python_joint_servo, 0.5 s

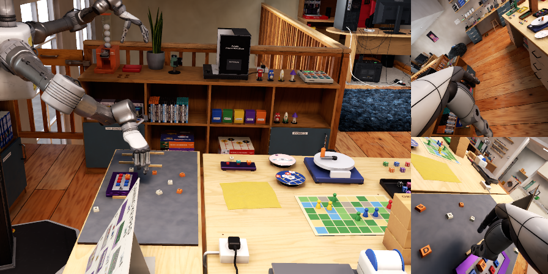R joints 38 82 -74 126 37 -94 143, 477 -503 77, 0 -5 -100, 20 -98 5, 18, tips 15 27 134, 16 75 135, 7 47 76, -11 44 69. L joints 74 65 -44 124 69 -97 70, 618 213 439, 0 0 -100, -100 0 0, 104, tips 9 10 133, 25 -112 135, 6 -113 135, -11 -113 131. Torso joints 768. Base. Camera 143 -1939 804, 35 86 -37, 93 -37 4
right.servo_j([0.656, 1.430, -1.288, 2.194, 0.646, -1.634, 2.489])
right.gripper.move(0.018)
right.move_thumb(0.015, 0.027, 0.134)
right.move_index(0.016, 0.075, 0.135)
right.move_middle(0.007, 0.047, 0.076)
right.move_ring(-0.011, 0.044, 0.069)
left.servo_j([1.299, 1.134, -0.765, 2.170, 1.213, -1.688, 1.219])
left.gripper.move(0.104)
left.move_thumb(0.009, 0.010, 0.133)
left.move_index(0.025, -0.112, 0.135)
left.move_middle(0.006, -0.113, 0.135)
left.move_ring(-0.011, -0.113, 0.131)
torso.move(0.768)
base.move(0.000, 0.000, 0.000)

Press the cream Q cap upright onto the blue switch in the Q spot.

right.servo_j([0.617, 1.542, -1.335, 2.001, 0.320, -0.936, 1.929])
right.move_middle(0.007, 0.047, 0.080)
right.move_ring(-0.011, 0.044, 0.071)
left.servo_j([1.300, 1.134, -0.765, 2.169, 1.214, -1.689, 1.218])
torso.move(0.767)
